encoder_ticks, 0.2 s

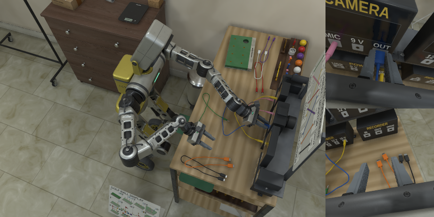R joints 110 66 -107 131 44 -67 -102, 500 -241 1004, 82 -2 -57, -2 -100 0, 45. L joints 84 -7 -78 40 26 -54 -119, 737 -34 986, 88 -2 -48, -3 -100 0, 19. Torso joints 346. Base. Camera 582 -847 2292, -26 47 -84, 93 37 -7
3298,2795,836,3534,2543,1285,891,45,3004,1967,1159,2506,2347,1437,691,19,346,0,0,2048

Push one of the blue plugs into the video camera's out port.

3298,2795,836,3534,2543,1285,891,45,3005,1964,1159,2501,2345,1434,695,34,346,0,0,2048
